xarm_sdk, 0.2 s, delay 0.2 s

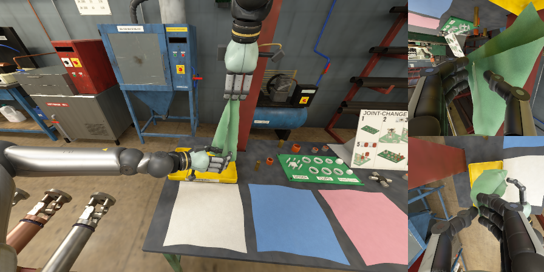R 562 -41 410, 29 1 -96, -96 -2 -29, 0, tips 0 -5 142, 23 10 147, 0 11 146, -23 10 147. L 512 -27 190, 51 -81 -27, 85 53 0, 24, tips 0 22 145, 23 -20 146, 0 -20 146, -23 -20 147. Base. Head 6 37. Camera 141 10 561, 79 8 -61, 10 -100 0
right.set_servo_cartesian([561.7, -40.7, 409.7, -162.9, 0.4, -88.5])
right.set_gripper_position(0)
right.move_thumb(0.0, -5.3, 142.3)
right.move_index(23.0, 10.1, 146.7)
right.move_middle(0.0, 11.3, 146.3)
right.move_ring(-23.0, 9.9, 146.7)
left.set_servo_cartesian([511.7, -26.9, 190.4, 179.2, 74.2, 121.5])
left.set_gripper_position(164)
left.move_thumb(0.0, 21.6, 144.8)
left.move_index(23.0, -20.4, 146.3)
left.move_middle(0.0, -20.4, 146.2)
left.move_ring(-23.0, -19.9, 146.6)
base.move(0.0, 0.0, 0.0)
head.move(5.6, 37.3)

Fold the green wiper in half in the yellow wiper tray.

right.set_servo_cartesian([561.9, -40.8, 409.6, -162.9, 0.4, -88.5])
right.move_thumb(0.0, -0.8, 140.2)
right.move_index(23.0, 9.9, 146.7)
right.move_middle(0.0, 2.9, 142.9)
right.move_ring(-23.0, 9.7, 146.7)
left.set_servo_cartesian([511.2, -30.1, 189.6, 179.2, 74.2, 121.4])
left.set_gripper_position(102)
left.move_thumb(0.0, 16.6, 144.8)
left.move_index(23.0, -16.4, 146.3)
left.move_middle(0.0, -16.4, 146.2)
left.move_ring(-23.0, -14.8, 146.6)
base.move(0.0, 0.1, 0.0)
